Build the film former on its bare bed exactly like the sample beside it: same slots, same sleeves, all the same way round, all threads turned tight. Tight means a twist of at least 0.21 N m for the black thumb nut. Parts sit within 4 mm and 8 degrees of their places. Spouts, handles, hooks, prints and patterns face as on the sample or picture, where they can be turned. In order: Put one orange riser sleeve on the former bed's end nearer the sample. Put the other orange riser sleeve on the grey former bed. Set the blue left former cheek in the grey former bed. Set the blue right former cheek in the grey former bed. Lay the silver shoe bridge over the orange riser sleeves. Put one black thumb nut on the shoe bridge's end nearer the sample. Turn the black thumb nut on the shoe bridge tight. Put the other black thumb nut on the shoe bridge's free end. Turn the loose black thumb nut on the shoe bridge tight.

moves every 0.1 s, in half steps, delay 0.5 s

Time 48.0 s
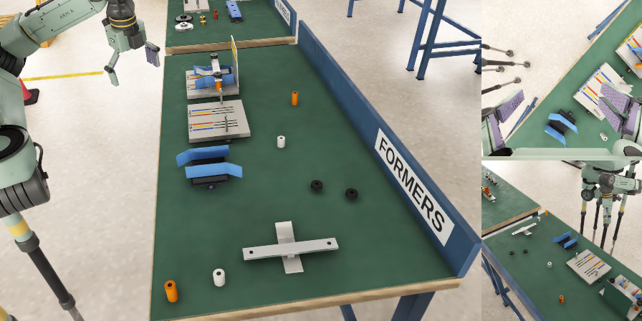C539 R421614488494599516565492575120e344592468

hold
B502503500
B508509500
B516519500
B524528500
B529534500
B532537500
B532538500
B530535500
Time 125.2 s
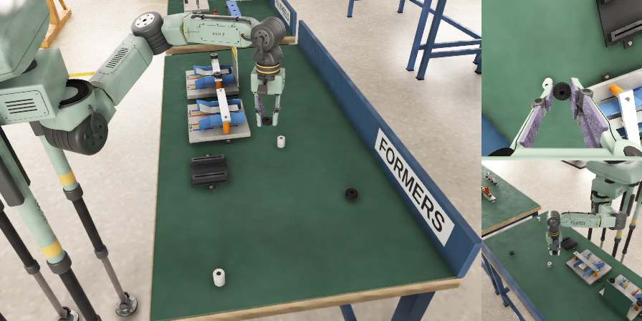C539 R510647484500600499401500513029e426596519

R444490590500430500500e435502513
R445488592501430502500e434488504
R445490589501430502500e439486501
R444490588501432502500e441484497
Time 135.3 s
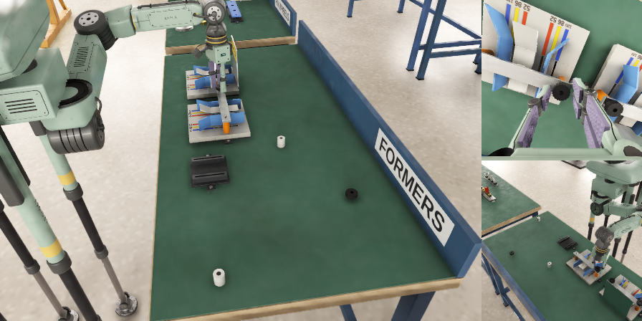C539 R475650538499600499445500583038e386597527

R500500500500392500500e498504501
R500500500500388500500e498504501
R500500500500390500500
R500500500500388500500
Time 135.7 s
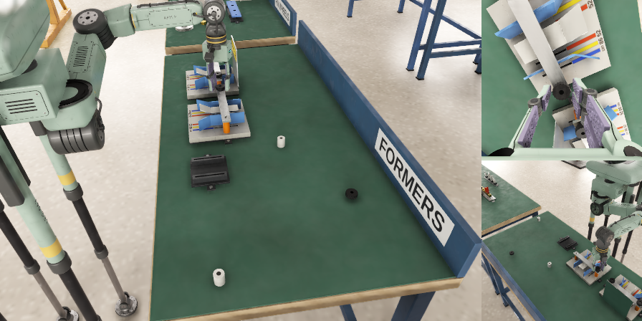C539 R475650538500600499401500510038e386596526

R500500500500398500500e500472488
R500500500500418500500e500490496
R498500501500444500500e500512504
R500500500500474500500
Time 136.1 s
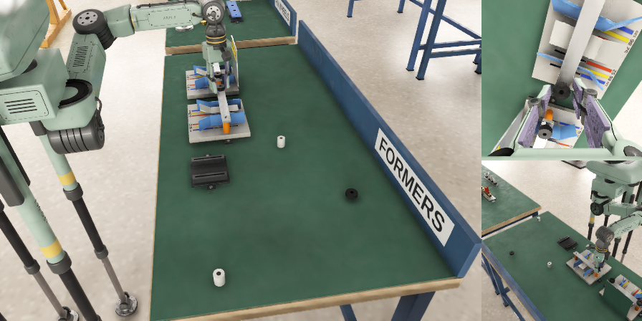C539 R475649538501600500421500438038e385596527

hold
hold
hold
R500500500500500500486
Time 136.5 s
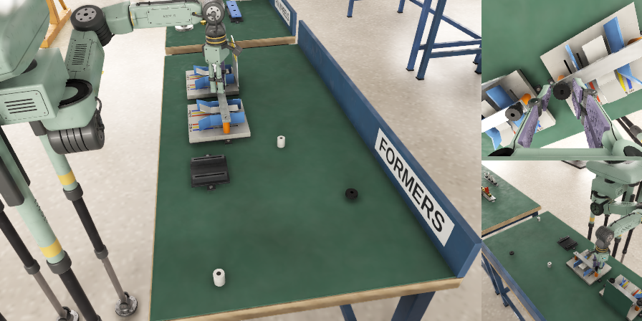C539 R475649538501600500471500404038e385593525

hold
hold
hold
hold
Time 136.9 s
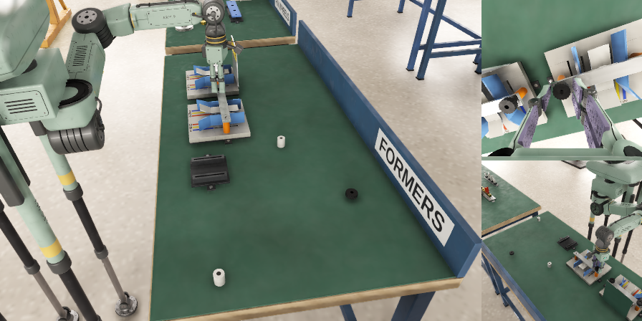C539 R475649538501600500482500402038e385595526

hold
R500500500500514500500
R500500500500536500500
R500500500500566500500
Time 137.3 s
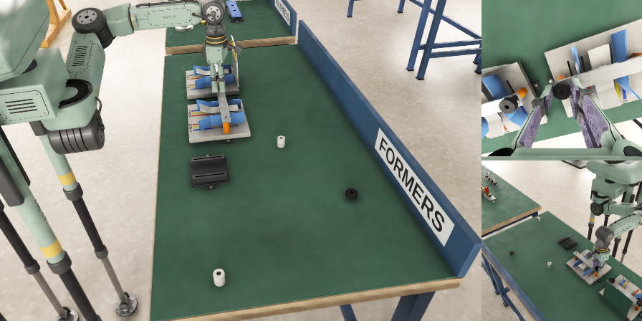C539 R475649538501600500482500402029e385595526

R500500500500588500500e501524509
R500500500500606500500
R500500500500610500500e503524508
R500500500500610500500
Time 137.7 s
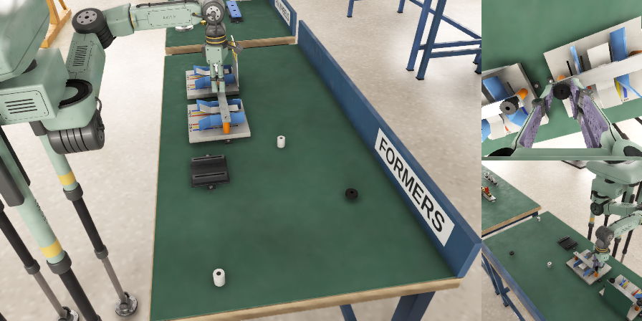C539 R475649538501600500471500404029e385596526

R500500500500612500500e504524507
R500500500500596500500
R499500498500566500500
R497500499500546500500
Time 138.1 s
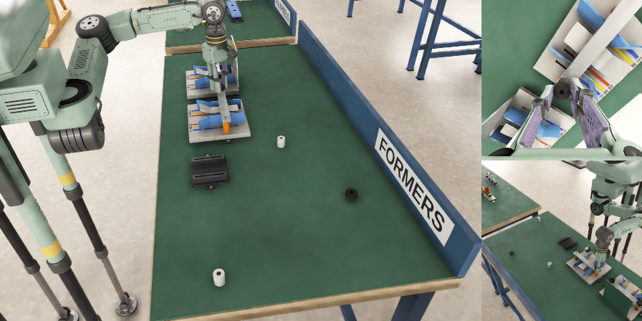C539 R475649538500600500417500444029e386602528

R497500499500538500500e501504502
R497500499500536500500
R497500499500536500500
R497500499500554500500e503502501
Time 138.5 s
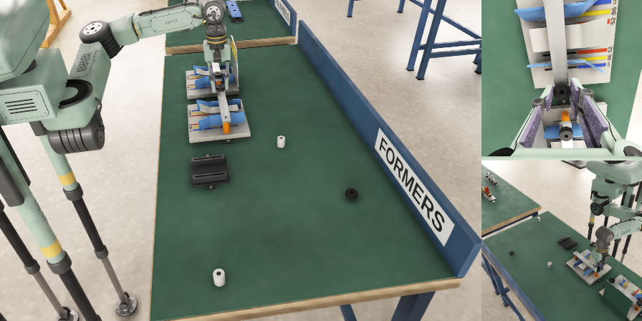C539 R475649538500600500400500506029e387606530

R497500499500580500500e498486497
R497500499500602500500e498488497
R497500499500610500500
R498500501498612501500e503502501
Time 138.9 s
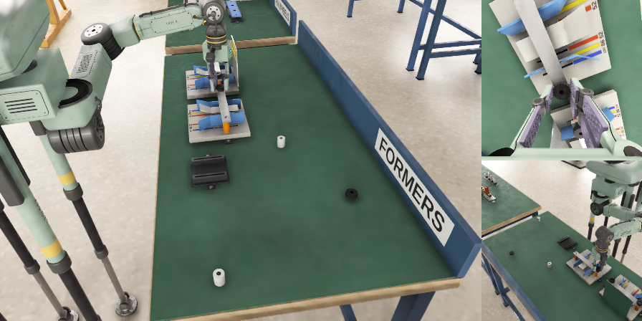C539 R475649538500600500405500532029e387608530

R498500501498612501500e498486497
R498500501500612500500
R498500501500612500500e499512503
R498500501500610500500e497498499
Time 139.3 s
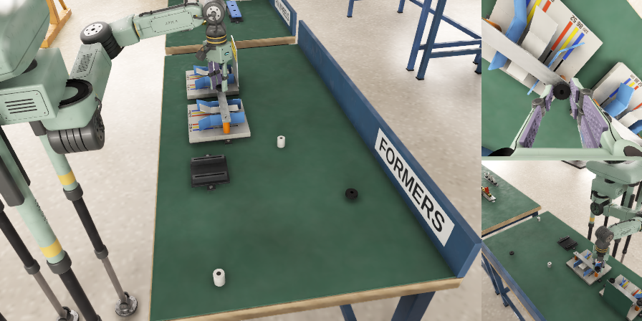C539 R475650538500600500443500582029e387607530

R498500501500612500500e495486496
R498500501500612500500
R498500501500612500500e499512503
R498500501500612500500e497496499
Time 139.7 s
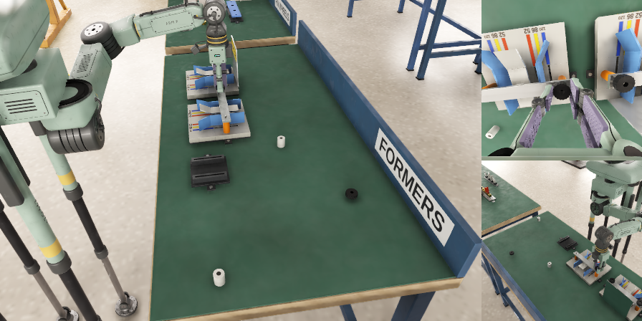C539 R475650538499600500518500598029e388607530

R498500501500610500500e496490498
R498500501500612500500e497500499
R499500503500610500500
R499500503500610500500e497498499
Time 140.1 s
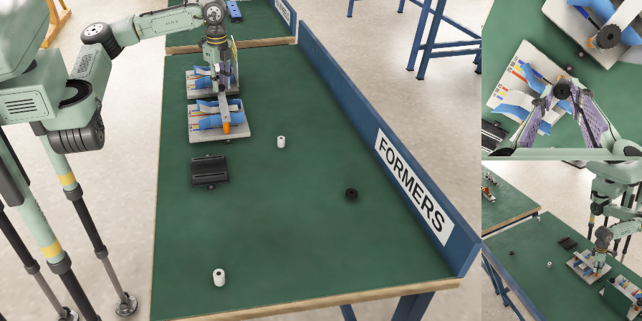C539 R475650538500600500583500557029e387607530

R499500503500612500500e493488497
R499502503502610499500
R499502503500612500500e499514503
R500502500500600500500
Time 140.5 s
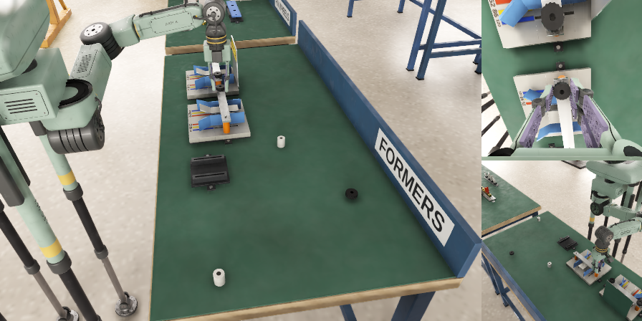C539 R475650538500600500598500483029e387608530

R500502500500582500500
R500502500500554500500e499512503
R500502500500526500500
hold
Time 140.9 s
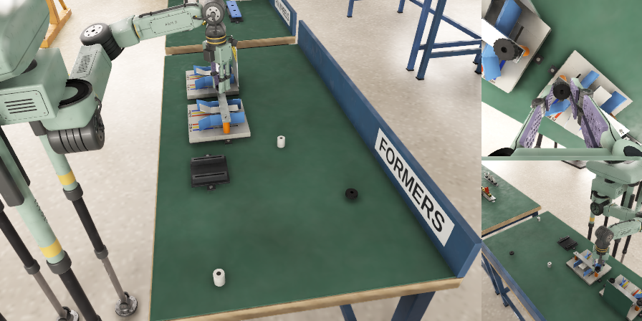C539 R475650538500600500558500418029e387608530

hold
R500500500500500500510
R500500500500500500509
hold
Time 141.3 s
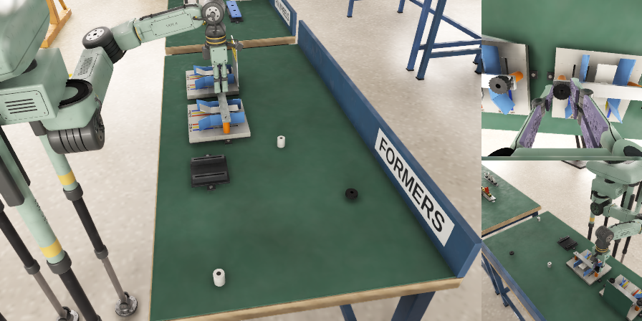C539 R475650538500600500519500402029e387610531

R500500500
R500500500500496500500
R500500500500476500500
R500500500500450500500e496490498
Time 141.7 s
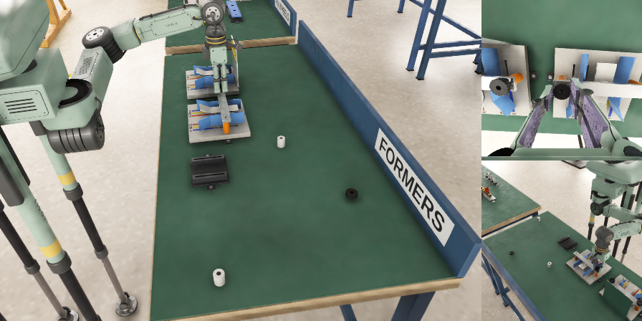C539 R475650538500600500519500402035e387610531

R500500500500420500500
R500500500500400500500e497478495
R500500500500392500500
R500500500500392500500e496474493
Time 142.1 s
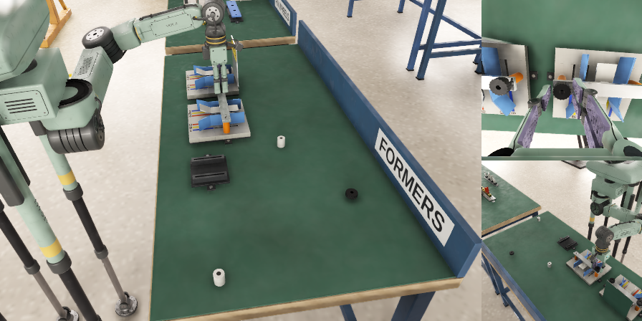C539 R475650538500600500521500402038e387610531

R500500500500388500500
R501500502500390500500e497472492
R500500500500388500500
R500500500500388500500e496472490
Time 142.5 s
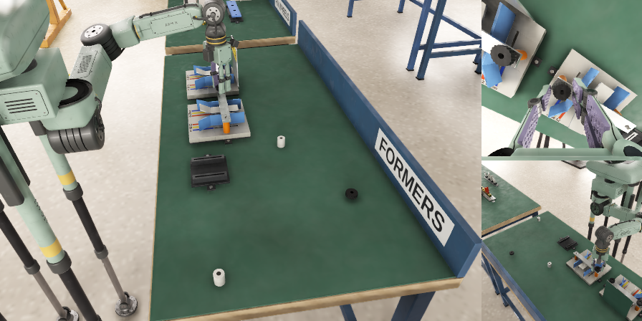C539 R475650538500600501578500437038e387606530

R500500500500390500500
R500500500500392500500e498470489
R500500500500390500500
R500498500500388500500e499496498
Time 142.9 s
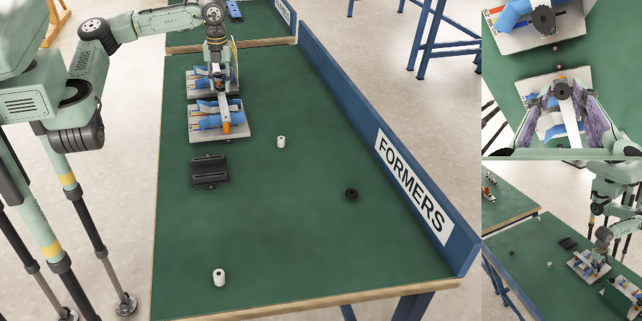C539 R475650538500600501599500510038e386601528

R500500500500388500500
R500500500500388500500e499508503
R500500500500390500500
R500500500500390500500
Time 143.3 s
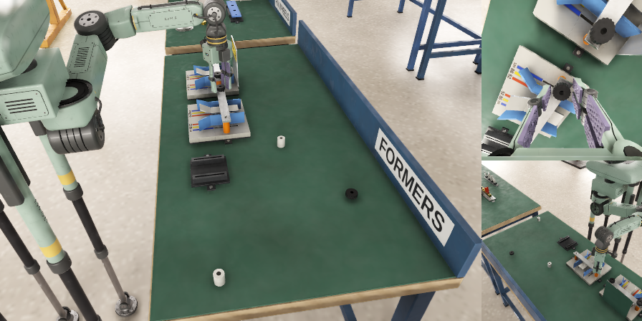C539 R475650538499600500564500577038e386596526

R500500500500390500500e500500500
R500500500500390500500e499508503
R500500500500390500500
R500500500500388500500e498504501
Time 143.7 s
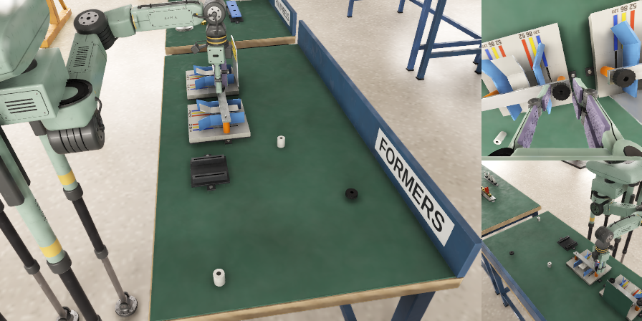C539 R475650538499600500490500600038e386597527

R500500500500390500500
R500502500500390500500
R500500500500390500500e497506502
R500498500500388500500
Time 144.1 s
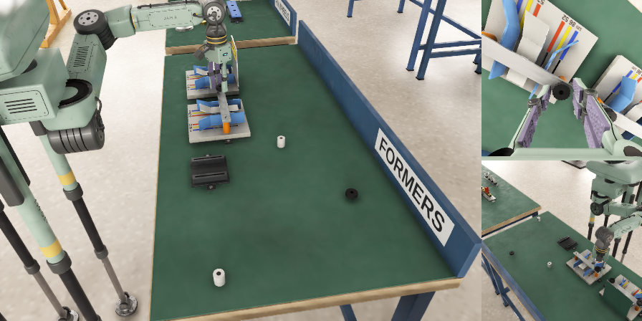C539 R475650538500600499423500564038e386596527

R500500500500388500500e497506502
R500500500500386500500e498502501
R500500500500390500500
R498500501500392500500
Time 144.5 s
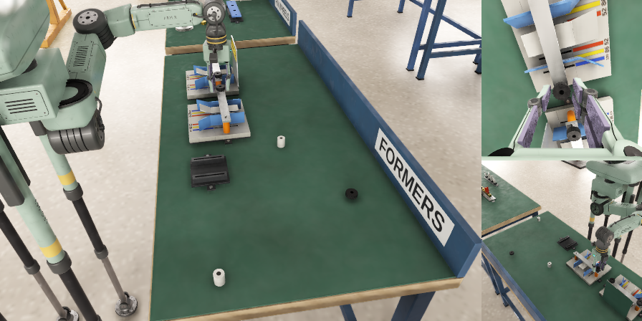C539 R475650538500600500400500491038e386596526

R500500500500408500500e498474489
R500500500500430500500
R500500500500460500500
R500500500
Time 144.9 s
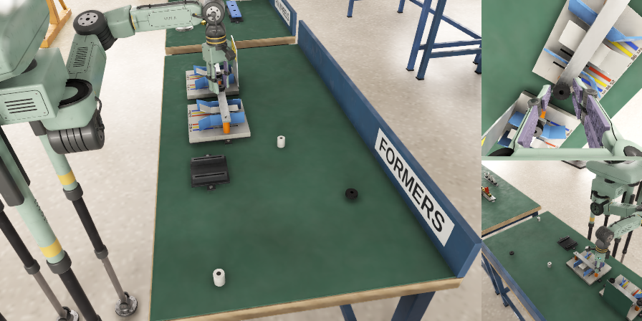C539 R475650538501600500435500424038e385597527

R500500500500498500500
hold
R500500500500500500485
hold
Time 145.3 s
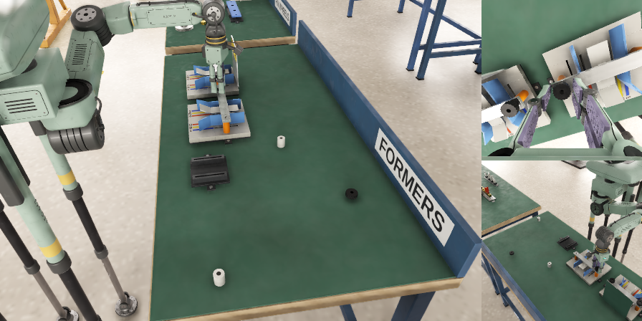C539 R475650538500600500479500402038e385593525

hold
hold
hold
hold
R500500500500504500500
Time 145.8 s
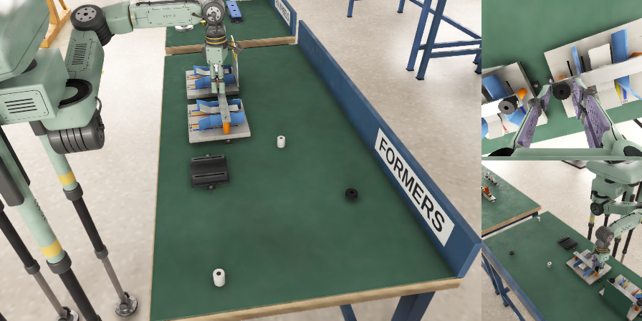C539 R475650538501600500482500402034e385593525

R500500500500524500500
R500500500500548500500
R500500500500578500500e500520507
R500500500500598500500
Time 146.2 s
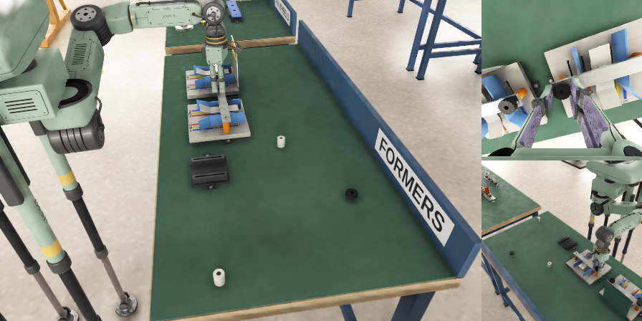C539 R475650538501600500482500402029e385593525

R500500500500608500500e501524509
R500500500500608500500
R500500500500610500500
R499500498500610500500e503526508
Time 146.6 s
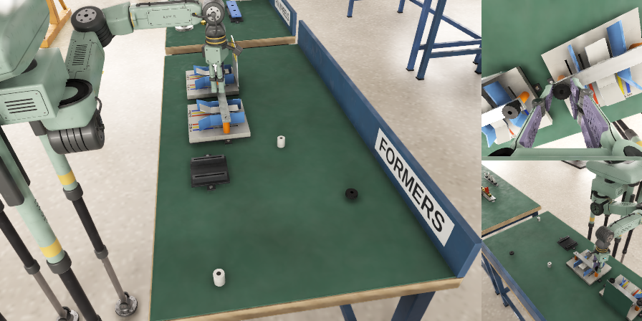C539 R475650538500600500460500408029e385596526

R499500498500610500500
R499500498500610500500e502522506
R499500498500612500500
R497500499500610500500e503520505
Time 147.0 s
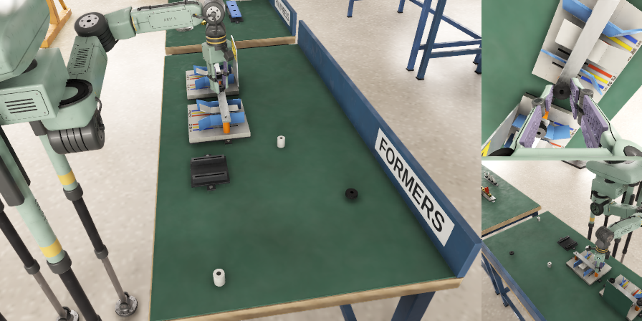C539 R475650538500600500408500461029e386602528

R497500499500612500500e500500500
R497500499500612500500e498486497
R497500499500612500500
R497500499500610500500e502512503
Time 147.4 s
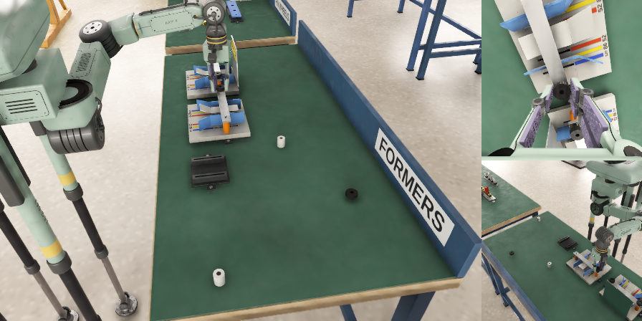C539 R475650538500600500407500537029e387606530

R497500499498610501500e499492498
R497500502500610500500e498486497
R497500502500612500500
R497500502500608500500e502514503
